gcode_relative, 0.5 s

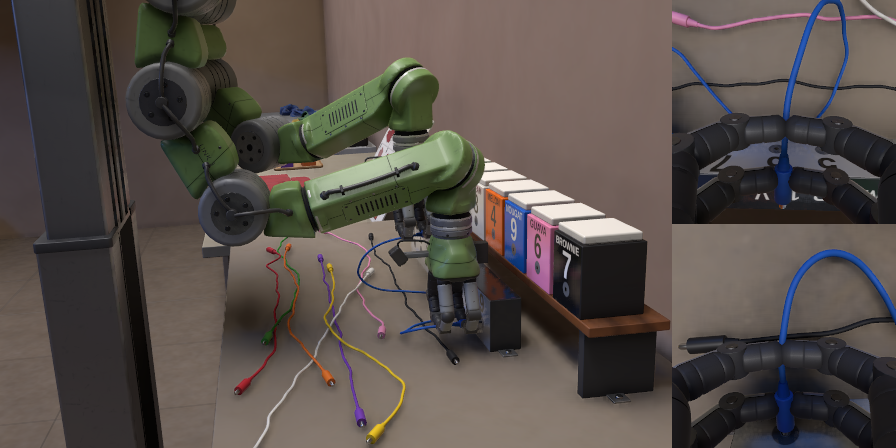R 428 -237 23, 0 0 -100, 5 100 0, 0, tips 18 -6 129, 18 5 130, -18 10 129, -18 -11 129. L 417 -61 120, 1 0 -100, 2 100 0, 0, tips 19 7 131, 18 -6 132, -18 -11 130, -18 11 130. Base. Camera 137 -1213 447, 12 96 -24, 99 -14 -5

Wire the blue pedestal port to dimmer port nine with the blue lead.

T1 G91 G1 X12.4 Y-0.6 Z1.3
